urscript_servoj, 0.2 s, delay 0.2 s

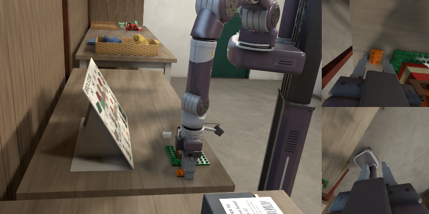R joints 38 -2 33 117 0 32 -18, 285 -361 323, 1 0 -100, -33 -94 0, 37. L joints 62 59 39 80 -2 2 -40, 216 483 14, 0 0 -100, 33 -94 0, 47. Torso joints 797. Base. Camera 142 1306 525, 19 -92 -35, -97 -23 7
servoj([0.6584, -0.0262, 0.5701, 2.0340, 0.0022, 0.5568, -0.3203]) # right
rq_move(154) # right
servoj([1.0825, 1.0216, 0.6889, 1.3949, -0.0410, 0.0348, -0.7056]) # left
rq_move(126) # left
set_torso([0.797])
set_base([0.000, 0.000, 0.0000])

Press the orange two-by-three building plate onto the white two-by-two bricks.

servoj([1.0826, 1.0239, 0.6880, 1.3927, -0.0433, 0.0371, -0.7032]) # left
rq_move(255) # left
set_base([0.000, 0.000, -0.0001])
